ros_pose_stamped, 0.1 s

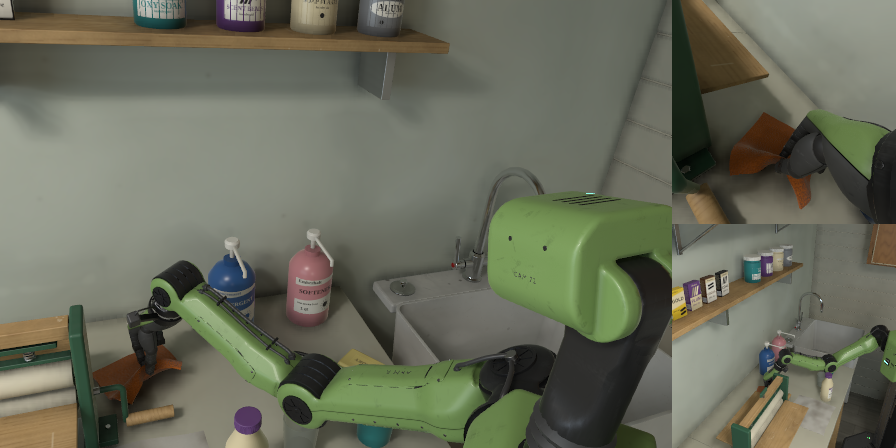R 710 -232 47, -14 14 -98, 91 -37 -18, 0, tips 15 42 125, 16 58 125, 6 45 62, -10 43 56. Camera 133 399 800, 31 -83 -46, -92 -39 10
pose: {position: {x: 0.7105, y: -0.2323, z: 0.0474}, orientation: {x: -0.826, y: -0.555, z: 0.018, w: 0.095}}
gripper: {position: 0.0000}
thumb: {thumb_x: 0.0152, thumb_y: 0.0416, thumb_z: 0.1248}
index: {index_x: 0.0157, index_y: 0.0585, index_z: 0.1253}
middle: {middle_x: 0.0064, middle_y: 0.0450, middle_z: 0.0624}
ring: {ring_x: -0.0102, ring_y: 0.0430, ring_z: 0.0556}

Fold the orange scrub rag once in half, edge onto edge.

pose: {position: {x: 0.7323, y: -0.2432, z: 0.0502}, orientation: {x: -0.839, y: -0.539, z: -0.022, w: 0.073}}
gripper: {position: 0.0003}
thumb: {thumb_x: 0.0157, thumb_y: 0.0526, thumb_z: 0.1209}
index: {index_x: 0.0174, index_y: 0.0503, index_z: 0.1220}
middle: {middle_x: 0.0063, middle_y: 0.0451, middle_z: 0.0625}
ring: {ring_x: -0.0102, ring_y: 0.0426, ring_z: 0.0558}
